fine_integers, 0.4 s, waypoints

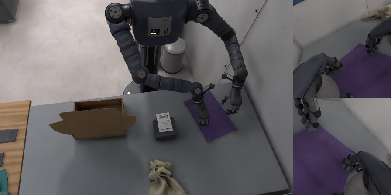R 516 219 34, -1 4 -100, 95 33 0, 62, tips 15 8 124, 21 86 125, 4 85 125, -13 86 122, -28 88 109. L 485 362 68, 11 -29 -95, -99 7 -14, 51, tips 15 -14 124, 21 -80 125, 4 -80 126, -13 -80 122, -28 -83 109. Base. Camera 986 -212 1196, -49 9 -87, 14 99 3
51565,21853,3396,-18068,-25331,-398,6241,1530,796,12408,2079,8569,12531,379,8505,12548,-1263,8563,12165,-2787,8796,10939,48535,36175,6771,20181,-22118,4505,5128,1516,-1367,12445,2112,-7994,12542,420,-7998,12553,-1272,-8036,12182,-2794,-8301,10947,0,0,0

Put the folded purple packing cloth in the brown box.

51524,21789,1794,-18121,-25312,-283,6225,1536,876,12408,2076,8585,12531,382,8488,12512,-1260,8547,12157,-2763,8719,10908,48568,36135,6775,20160,-22137,4480,5156,1526,-1345,12445,2109,-8011,12543,424,-8002,12549,-1270,-8053,12184,-2775,-8258,10933,-2,2,4
